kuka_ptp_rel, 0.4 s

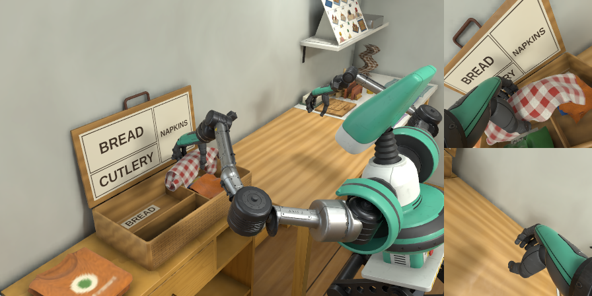R joints 114 91 -74 102 88 -72 10, 530 -467 1000, 9 0 -100, 100 2 9, 41, tips 15 19 124, 21 75 125, 4 75 125, -12 75 122, -28 77 109. L joints 120 49 -83 92 70 -76 44, 661 209 1021, 11 0 -99, -99 0 -11, 62, tips 15 -2 124, 21 -80 125, 4 -78 126, -13 -75 122, -28 -90 109. Torso joints 138. Base. Camera -155 1133 1712, 53 -71 -46, -80 -60 0

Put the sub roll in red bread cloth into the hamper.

R: PTP_REL {A1 -0.03, A2 -0.06, A3 -0.03, A4 -0.08, A5 -0.01, A6 0.03, A7 -0.03}
R: GRIP(41.0)
L: PTP_REL {A1 -1.91, A2 1.02, A3 1.43, A4 -8.25, A5 2.11, A6 3.14, A7 -9.86}
L: GRIP(47.9)
